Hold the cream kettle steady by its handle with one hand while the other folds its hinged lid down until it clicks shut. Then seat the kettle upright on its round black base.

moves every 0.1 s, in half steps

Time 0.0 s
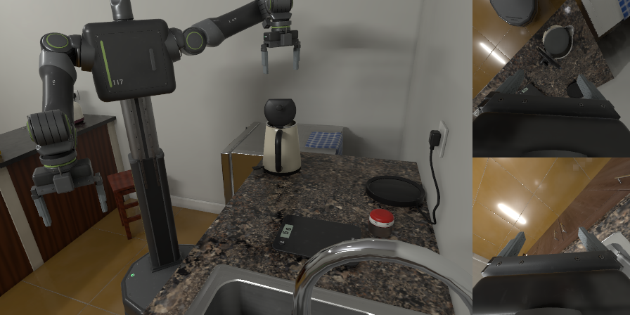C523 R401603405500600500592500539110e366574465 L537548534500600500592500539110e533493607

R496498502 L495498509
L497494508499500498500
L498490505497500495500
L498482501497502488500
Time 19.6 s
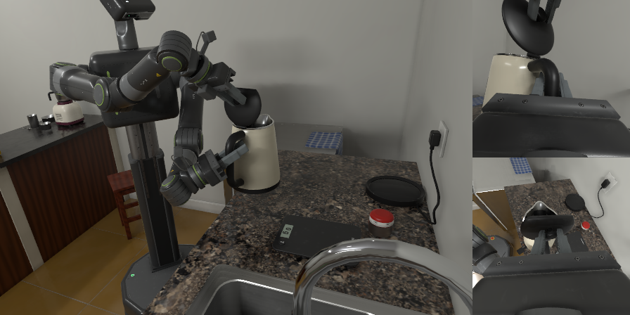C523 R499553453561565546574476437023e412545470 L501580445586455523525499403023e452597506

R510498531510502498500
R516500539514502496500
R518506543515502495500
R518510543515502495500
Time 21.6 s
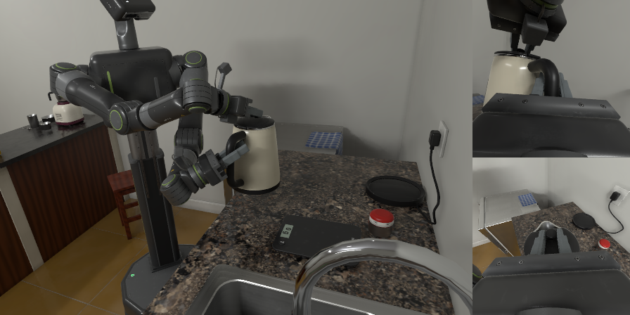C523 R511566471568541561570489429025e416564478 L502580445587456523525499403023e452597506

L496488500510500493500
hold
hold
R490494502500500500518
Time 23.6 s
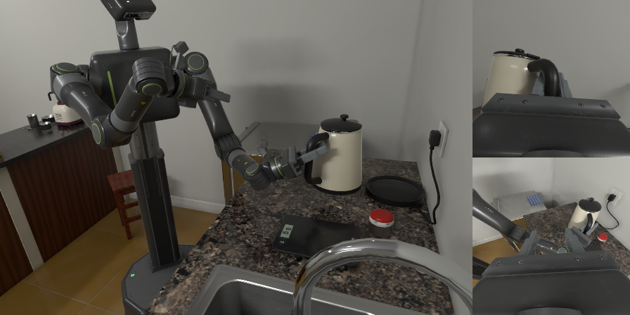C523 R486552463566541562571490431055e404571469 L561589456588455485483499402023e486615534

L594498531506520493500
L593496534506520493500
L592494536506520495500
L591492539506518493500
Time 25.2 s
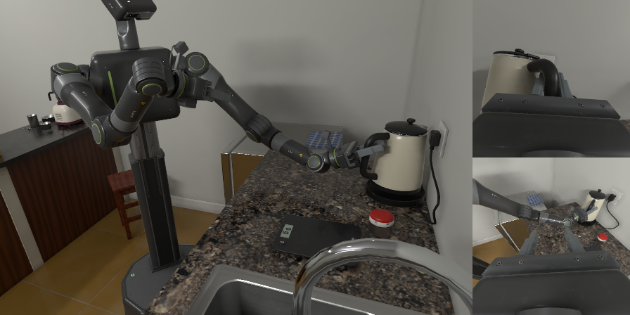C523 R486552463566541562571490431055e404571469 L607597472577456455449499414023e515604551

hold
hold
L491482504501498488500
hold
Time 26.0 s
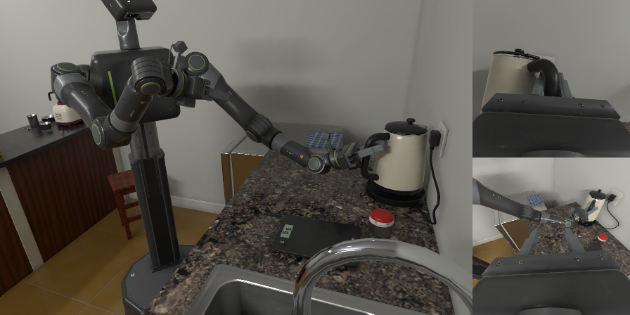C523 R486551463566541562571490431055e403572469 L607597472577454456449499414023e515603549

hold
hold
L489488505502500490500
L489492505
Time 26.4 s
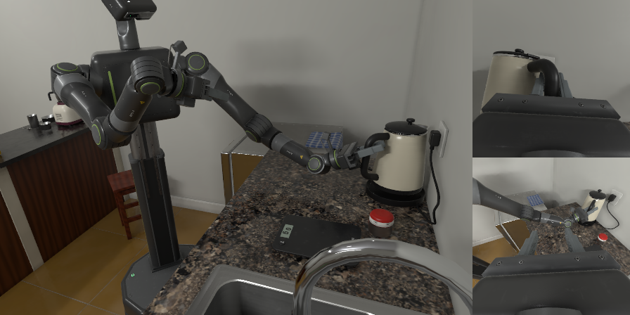C523 R485551463566541562571490431055e403572469 L607598472577454456449498414023e515603549

L486502504503500488500
L486508504
L488508503
L488504503
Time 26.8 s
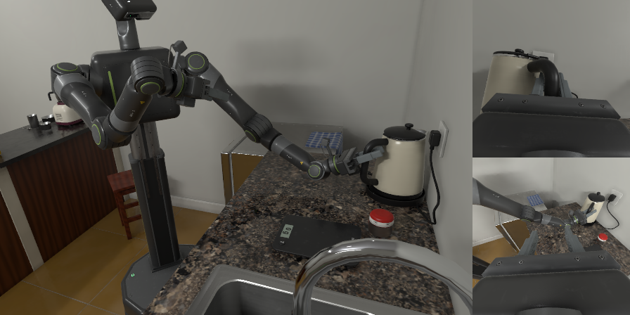C523 R486551463566541562571490431055e403572469 L606603472576453455449499414023e514602545

L487496506
L488498508
hold
hold
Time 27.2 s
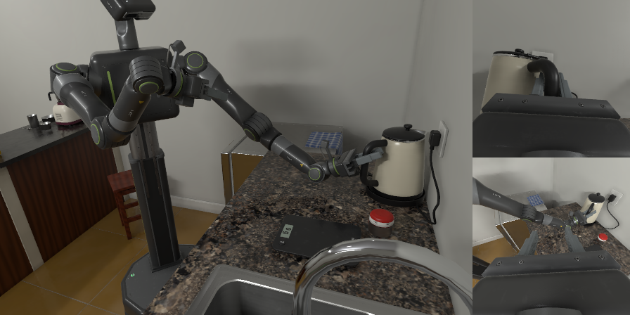C523 R485551463567541562571490431055e403572469 L606603472575451455449500414023e514599541

L493494508
L491490509501500497500
L491492509
L490494507
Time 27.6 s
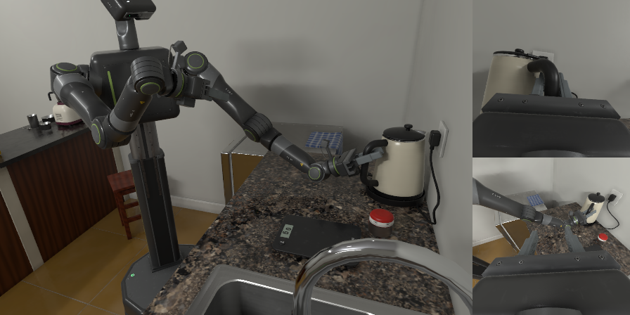C523 R486551463566541562571490431055e404572469 L606603472575451455449499414023e514600543

hold
L490494507
hold
hold
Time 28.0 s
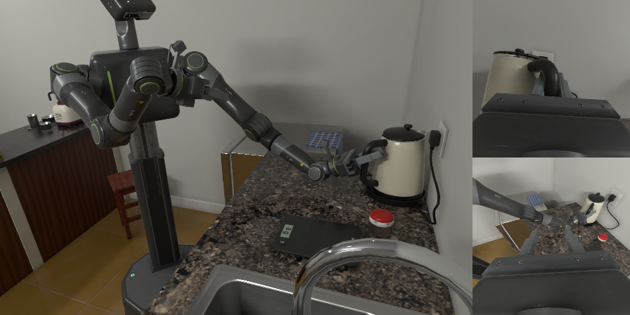C523 R485551463566541562571490431055e404572469 L606603472575451455449500414023e514600543

L490498507499500503510
L490500507500500504504
hold
R496498502 L490500507
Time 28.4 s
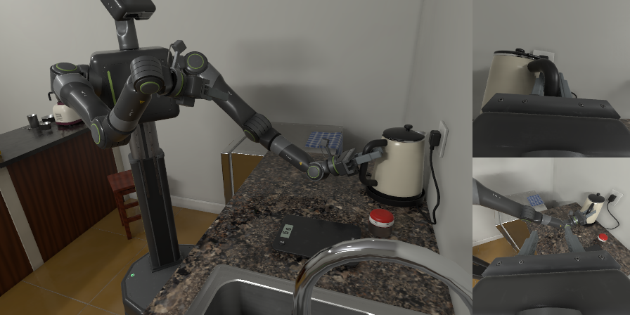C523 R485551464566541562571490431055e404572469 L606603472576453455448497415023e514601544

hold
L494496505501498497500
L493494503502498499508
L493496503502500504500
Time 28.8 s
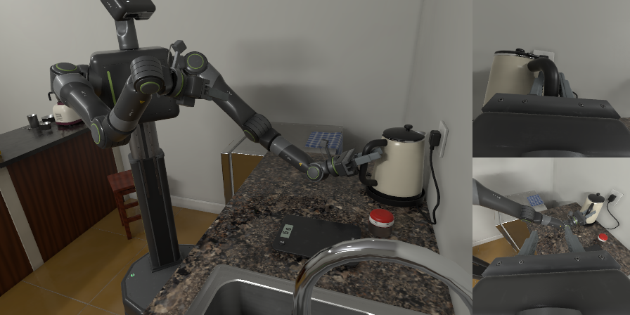C523 R485551464566541562571490431055e404571469 L605603472576453456449499414027e514602545

L494500505506500508513
L494504505509498515500
L491510504514498520510
L484510508514500520500
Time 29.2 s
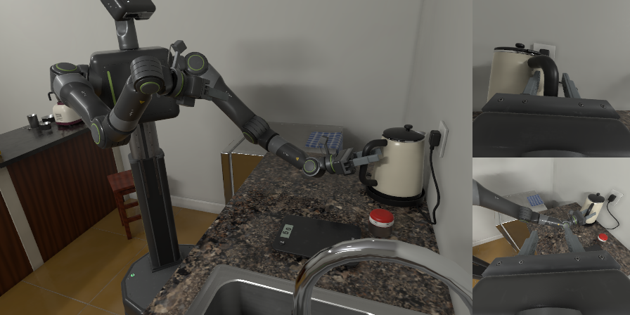C523 R485551464566541562571490431055e404571469 L605606473581464453450499413044e513606552

L473508513513500518506
L459506521510500517500
L447502529509500514525
L437496536509500514500
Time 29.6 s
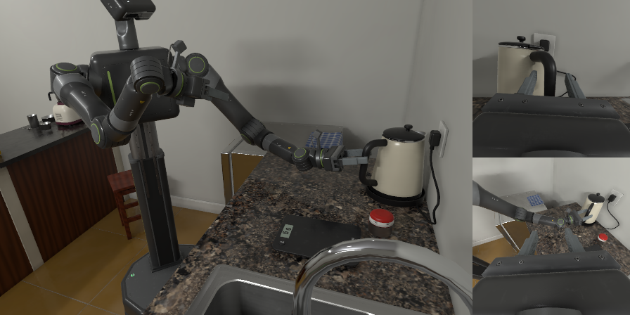C523 R485551463566541562571490431055e404571469 L597608477585479451450500414064e510613566

L433490540509500514524
L433484540509500515500
L438482538509500515500
L453486527508500512500
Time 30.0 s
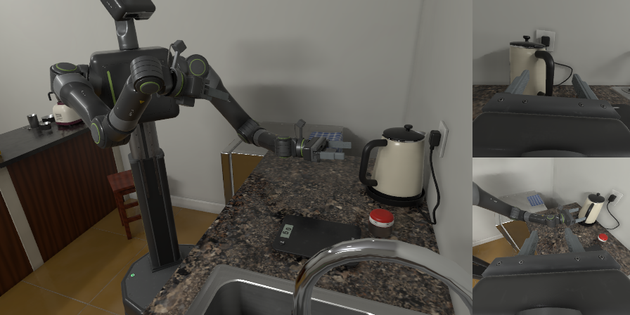C523 R485551464566541562571490431055e404571469 L583605485586493450449500414088e507616580

L470492516503500507500
L486494509502500504500
hold
hold
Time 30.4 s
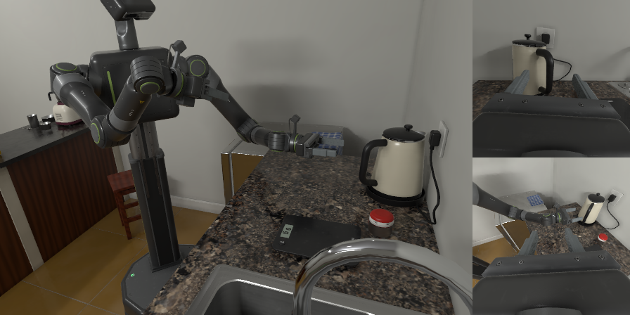C523 R485551463566541562571490431055e404571469 L579605487586498449449500414088e506616584

hold
R495498503
hold
L496496500
hold
L496496500
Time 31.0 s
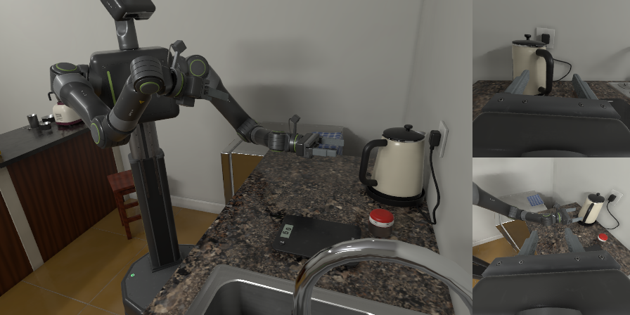C523 R485551463566541562571490431055e404571469 L579604487586498449449500414088e506616583

hold
hold
hold
hold
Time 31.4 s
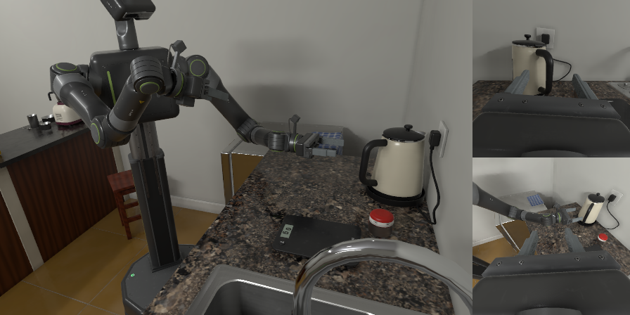C523 R485551463566541562571490431055e404571469 L579604487586498449449500414088e506617583

hold
hold
hold
hold
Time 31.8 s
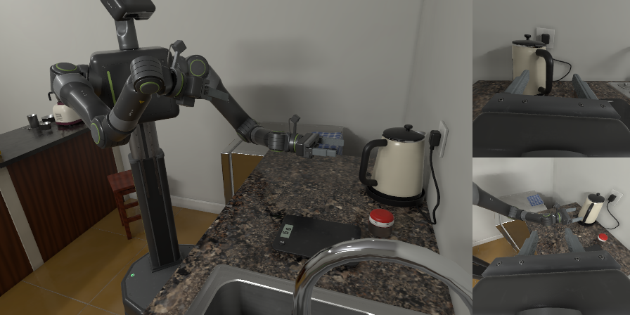C523 R485551463566541562571490431055e404571469 L579604487586498449449500414088e506617583

done
